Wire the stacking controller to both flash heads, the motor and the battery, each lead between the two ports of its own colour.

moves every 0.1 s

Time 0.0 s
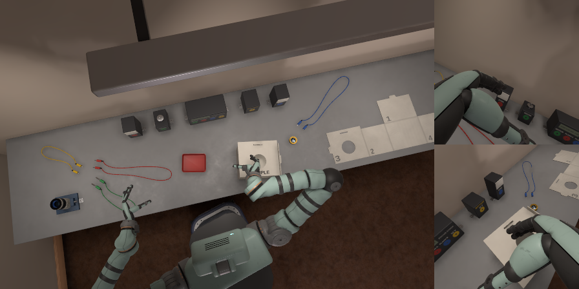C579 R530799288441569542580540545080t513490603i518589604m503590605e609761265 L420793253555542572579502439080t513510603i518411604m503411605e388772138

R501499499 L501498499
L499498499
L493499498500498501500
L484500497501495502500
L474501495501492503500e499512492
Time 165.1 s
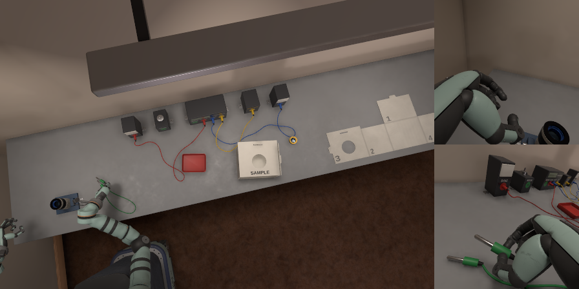C579 R357859264468588536575500566002t515528590i515548592m506537554e409849193 L278822222554562557573500431015t514480590i514441592m506464562e230798120

R548496502499510499500t503525482i506476479e521508495
R548497501499510500500t504526481i507475478m500501499e520508494
R548497501500509499500e520508494
R548497502500509499500e519506494
R548497502499510499500e518504495
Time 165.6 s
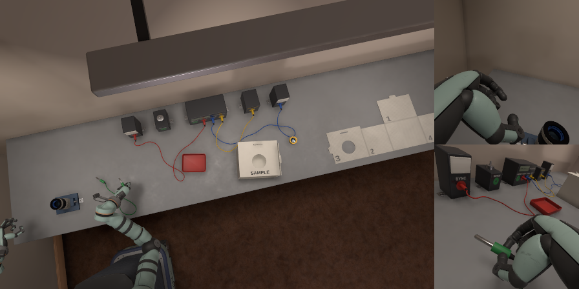C579 R381858265475588540585500553002t515528590i515548592m506538553e421853189 L278822222554562557573500431015t514480590i514441592m506464562e230798119

R548496502499510499500e518503496
R548497502499509499500e518503496
R548496502500509499500e519502496
R548497501500509500500t503524482i506476479e519500497
R547496501499509500500t503522484i506478481e519499497
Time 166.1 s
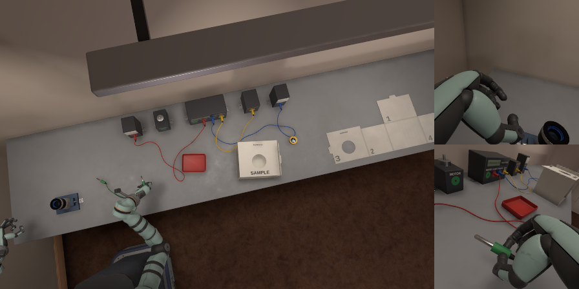C579 R411857267483589542594501535002t515528590i515548592m506538553e432855186 L278822222554562557573500431015t514480590i514441592m506464562e230798119

R547496502499510499500t502519488i504481485m500501499e518497499
R547497502500510499500t502515492i504484489m500501498e518497499
R544497501500508499500t501512493i503486491m500500499e518496498
R539496501499507499500e516495500
R531497501500506500500e512495501
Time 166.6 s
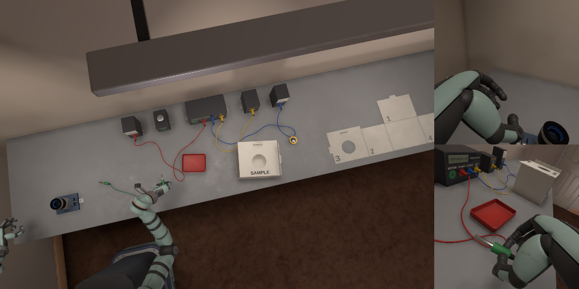C579 R434856268491590543598500520003t515527590i515548592m506538551e442853185 L278822222554562557573500431015t514480590i514441592m506464562e230798119

R522498500500505500500e509497500
R512497500
hold
R500498499
hold
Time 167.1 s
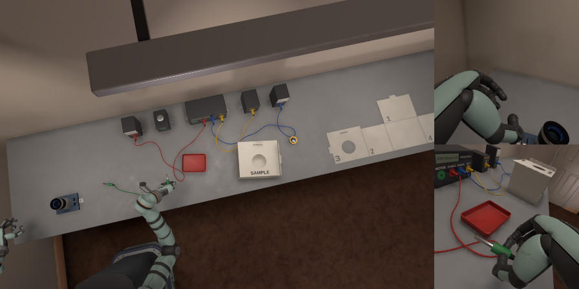C579 R439855268492590543599500517003t515527590i515548592m506538551e444853185 L278822222554562557573500431015t514480590i514441592m506464562e230798120

hold
hold
R500499499
hold
R500499499
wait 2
B501500500
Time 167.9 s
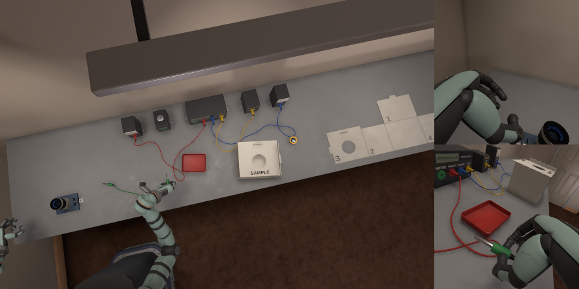C579 R439855268493590543599500517003t515527590i515548592m506538551e444853185 L278822222554562557573500431015t514480590i514441592m506464562e230798120

B507499500
B520497500
B533496501
B544495501
B551494501
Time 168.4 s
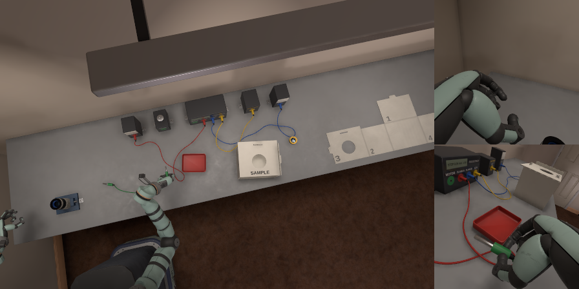C579 R437855278492590544599500517003t515527590i515548592m506538551e443853199 L277822232554562558573500432015t514480590i514441592m506464562e229799133

B554493501
B553493501
B547494501
B538495500
B527497500
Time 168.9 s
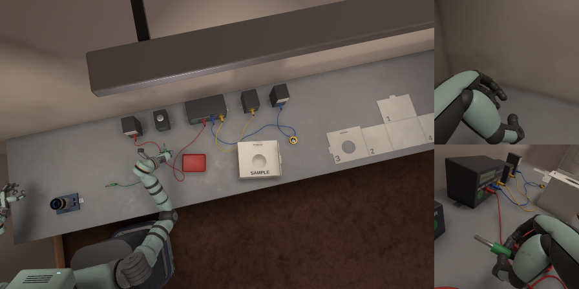C579 R434856310492590543598500517003t515527590i515548592m506538551e440853226 L274823263554562557573500432015t514480590i514441592m506464562e226798159

B513498500
hold
hold
hold
hold
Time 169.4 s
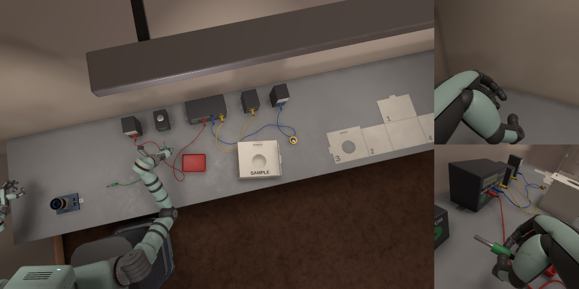C579 R434855312492590544598500517003t515527590i515548592m506538551e440853229 L274822264554562558573500432015t514480590i514441592m506464562e226798162

hold
hold
hold
hold
hold
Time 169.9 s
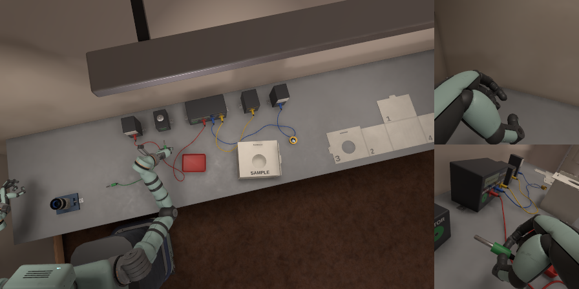C579 R434855313492590543598500517003t515527590i515548592m506538551e440853229 L274822266554562557573500432015t514480590i514441592m506464562e226798163

hold
R500502504
R499506509
R498510513499500500500
R498513517499499500500
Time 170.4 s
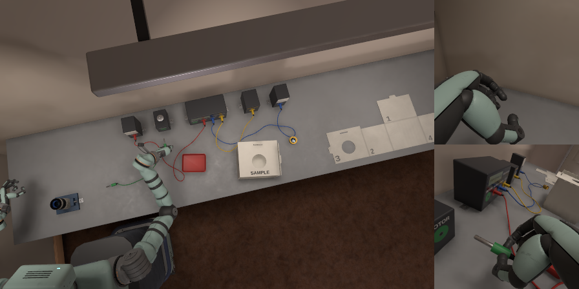C579 R433859316493590543599500517003t515527590i515548592m506538551e440851231 L274822266554562557573500432015t514480590i514441592m506464562e226798163

R498515520499499500500t502516492i504484489m500500501
R497515520t502518490i504482486
R497511518500499500500t503521487i505480483
R498508516500499500500t503523485i505478481
R499504511t504525482i506476478e498489510
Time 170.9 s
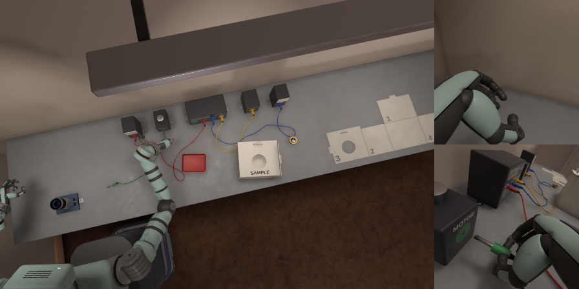C579 R432866326492591541598500519003t515527590i515547592m506538552e439845237 L274822266554562557573500432015t514480590i514441592m506464562e226798163

R499500507500500500500t504526481i507476477e499492507
Rt504525483i506477479
Rt503522487i505479483m500500499
R500498499t502518490i504482487m500501498
Rt501513493i503486490
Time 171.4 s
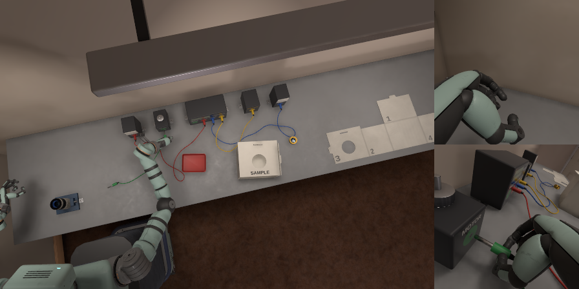C579 R431867329493591541598500519002t515528591i515548592m506538552e439844239 L274822266554562557573500432015t514480590i514441592m506464562e226798163

Rm499500500
R500499500m500499501
R499499501
R499498502
R499498504
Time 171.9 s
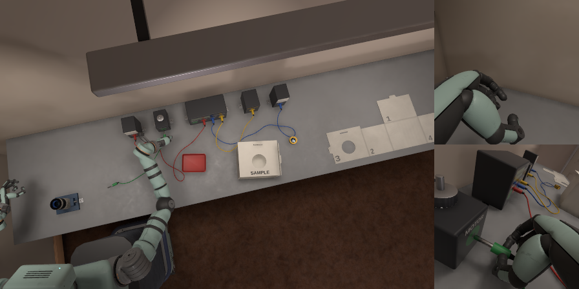C579 R431867330493591541598500519003t515527590i516547592m506538552e438843239 L274822266554562557573500432015t514480590i514441592m506464562e226798163

hold
hold
Rt502515493i503485490m500500501
hold
R500498500
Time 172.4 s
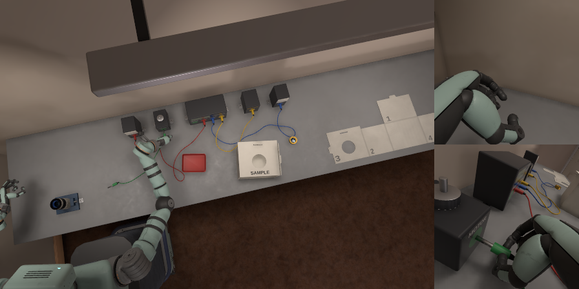C579 R431867331493591541598500519003t515527591i515547592m506538552e437842240 L274822266554562557573500432015t514480590i514441592m506464562e226798163

R500498503
R500498506
R499498508
R499498508
R497499508t503517490i504483487
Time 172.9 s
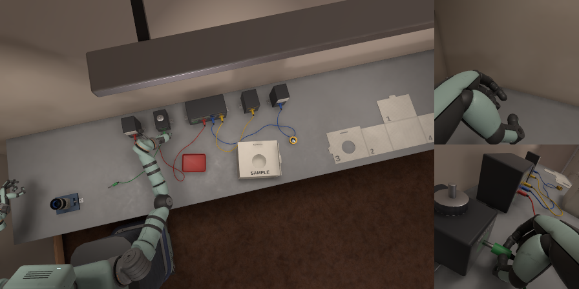C579 R430867334493591541598500518003t514527591i515547592m506538553e436840243 L274822265554562558573500432015t514480590i514441592m506464562e226798163

R496499507t503520488i504481485
R496498507t504522486i505479482
R495499508t505524484i506477480
R495499509t506526481i507475477
R495499510
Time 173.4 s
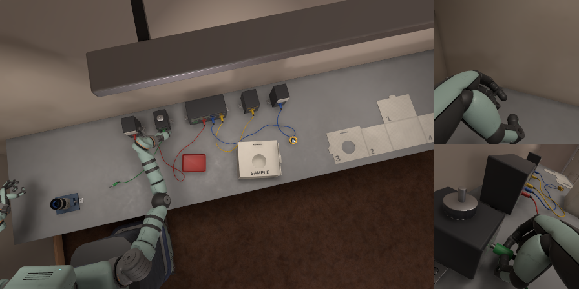C579 R429867337493591541598500518002t513528590i515548592m506538553e433837245 L275822265554562558573500432015t514480590i514441592m506464562e226798163

hold
Ri507475477
R497498502
hold
hold
R498498501
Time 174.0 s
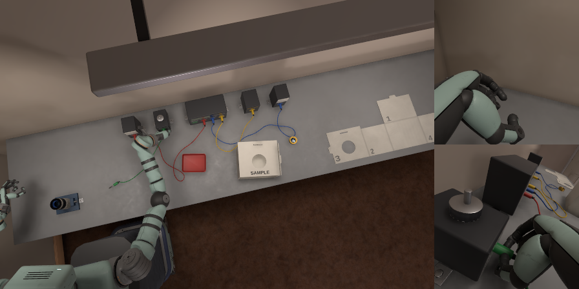C579 R429867339493591541598500518002t512529590i515549593m506538553e432836246 L274822265554562558573500432015t514480590i514441592m506464562e226798163

R499498500
R500499498
R500499497
hold
hold
Rt504520487i505479484
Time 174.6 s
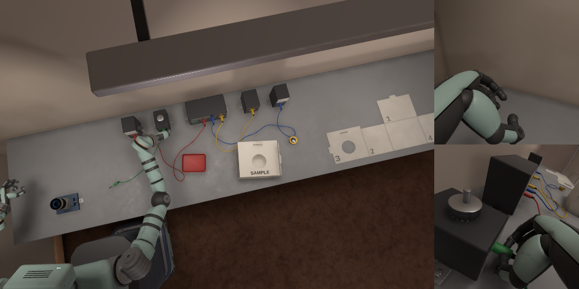C579 R429867338493591541598500519002t514529590i515548592m506538553e433837245 L274822266554562558573500432015t514480590i514441592m506464562e226798163

Rt501507497i502492496
Rt500499500i500500501
Rt500499500i500501500
Rt500498500i499502500
Rt500498500i499502499
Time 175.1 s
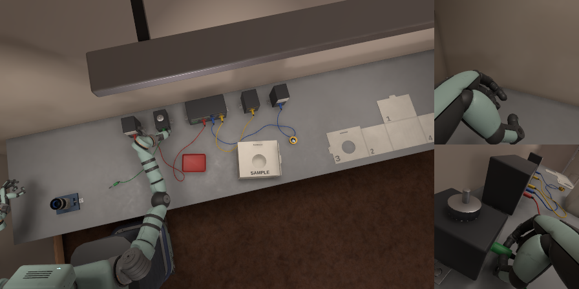C579 R429867338493591541598500519004t514527590i515551593m506538553e433837245 L274822266554562557573500432015t514480590i514441592m506464562e226798163

Rt500494500i499506499m500500501
Rt500490501i499510498m500499505
Rt500494501
Rt500497500i499504499m500500505
R501498499m500500505
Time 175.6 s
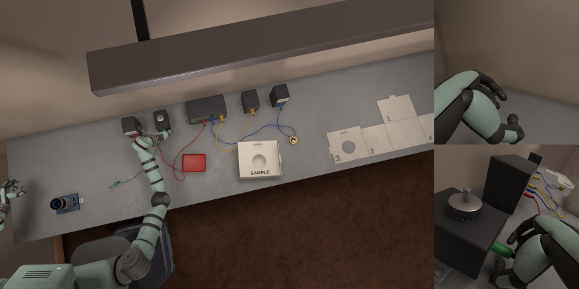C579 R429867338493591541598500519017t514519591i514560591m506537557e433837245 L274822266554562558573500432015t514480590i514441592m506464562e226798163

Ri500499500m500500505
hold
R501496497
R501492495
R503488491
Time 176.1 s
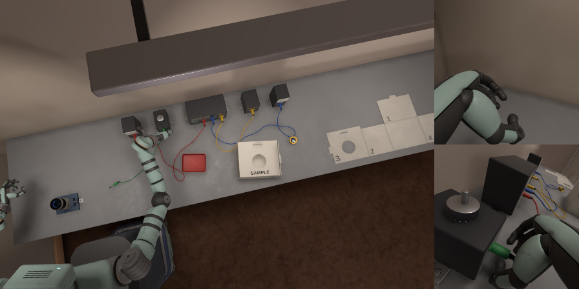C579 R429866337493591541598500519016t514519590i514560591m506537562e434838245 L274822266554562557573500432015t514480590i514441592m506464562e226798163

R504484485
R503482479500499500500e510508491
R502482475500498500500
R500484474500494500500
R496489475500491501500
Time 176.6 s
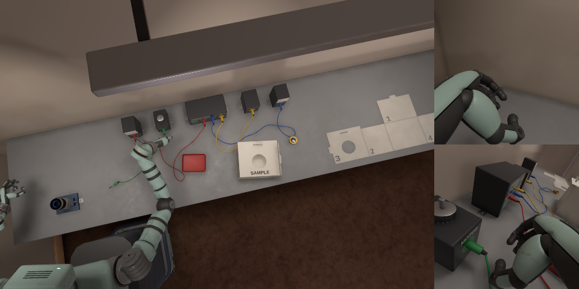C579 R430857326490591541597500523016t514519590i514560591m506537562e439844238 L274822266554562557573500432015t514480590i514441592m506464562e226798163

R490493478500487501500
R485496481500484501500
R484498483500483501500e515505489
R484498484500482501500e516502489
R483498484500481501500e514502489
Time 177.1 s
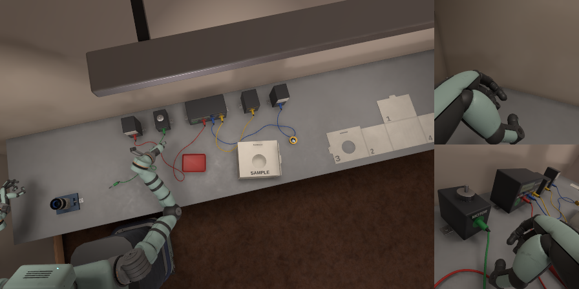C579 R422855316478590537586501551016t514519590i514560591m506537562e446849230 L274822266554562557573500432015t514480590i514441592m506464562e226798163

R483498483500482501500e514501490
R483499483500482501500
R483498484500482501500
R483498484500482501500
R483499484500482501500
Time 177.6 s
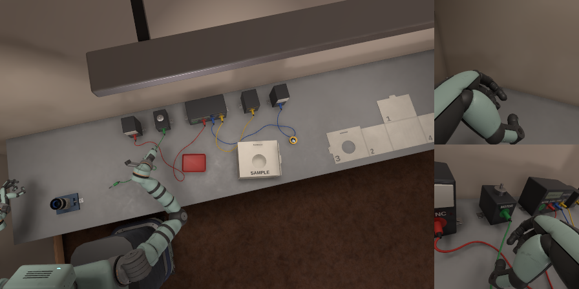C579 R412855307466590527564501577016t514519590i514560591m506537562e454850224 L274822266554562557573500432015t514480590i514441592m506464562e226798163

R482498485500482502500
R483498485500482502500
R483498484500482501500
R483498484500482501500
R483498484500481501500
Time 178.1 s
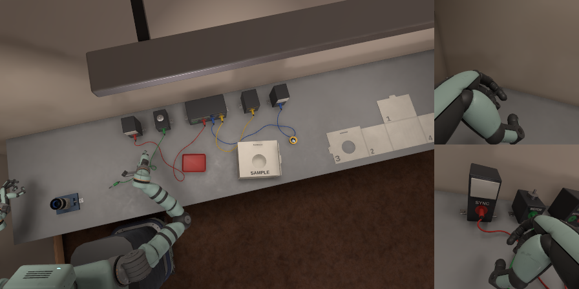C579 R401855298457589513533502594016t514519590i514560591m506537562e458849221 L274822266554562557573500432015t514480590i514441592m506464562e226798163

R482498485500481501500
R482499485500482501500
R483498484500482502500
R483498484500482502500
R483498484500482501500
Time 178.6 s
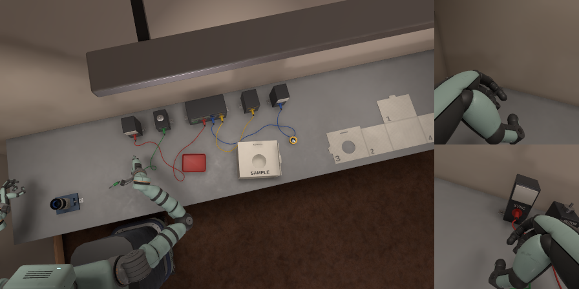C579 R391855289453588498498502600016t514519590i514560591m506537562e461848219 L274822266554562557573500432015t514480590i514441592m506464562e226798163

R482498485500482501500
R482498485500482501500
R482498484500482501500
R482498484500482501500
R483498486500483501500
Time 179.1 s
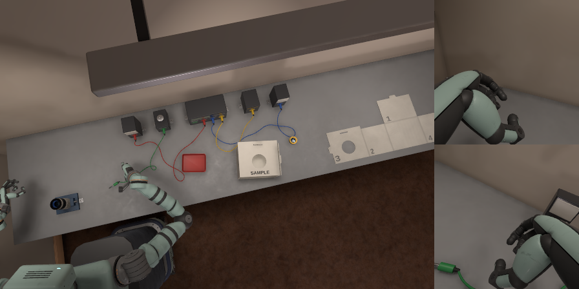C579 R381855280456588482464501593016t514519590i514560591m506537562e460847222 L274822266554562557573500432015t514480590i514441592m506464562e226798163

R485498487500485501500
R489498490500489501500
R492499492500492501500
R496499495500495501500
hold
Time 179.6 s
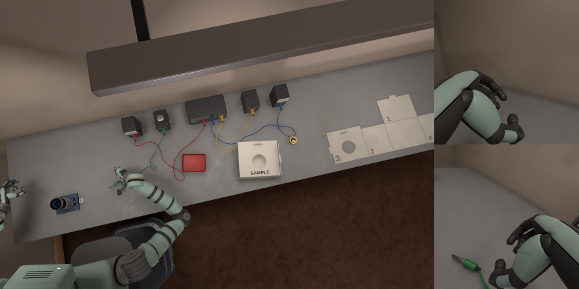C579 R375855275459587474446500584016t514519590i514560591m506537562e458847224 L274822266554562557573500432015t514480590i514441592m506464562e226798163

hold
hold
hold
Re503495502
R500498499e513482506
Re519472510
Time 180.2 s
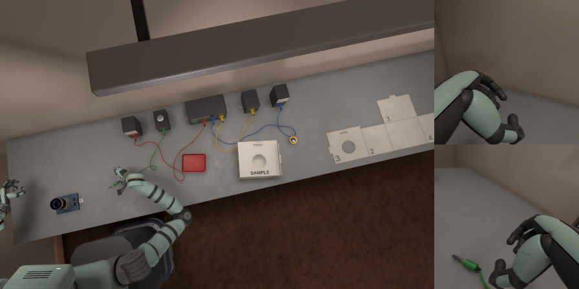C579 R375854275459587474446500584016t514519590i514560591m506537562e461843225 L274822266554562558573500432015t514480590i514441592m506464562e226798163

Re520468511
Re517467510
Re510478506
hold
R501499499
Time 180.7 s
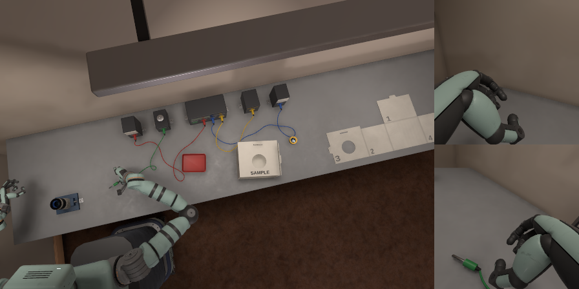C579 R375854275459587474446500584016t514519590i514560591m506537562e468830229 L274822266554562557573500432015t514480590i514441592m506464562e226798163

hold
hold
R497504497
R494511495
R490518493
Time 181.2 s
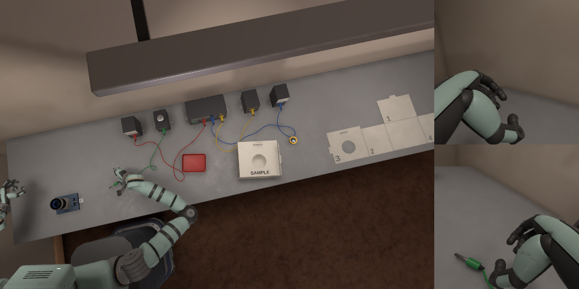C579 R373857274459587474446500584016t514519590i514560591m506537562e467832229 L274822266554562557573500432015t514480590i514441592m506464562e226798163

R488523492501499500500
R487525491
R487524490
R490519492
R493513494
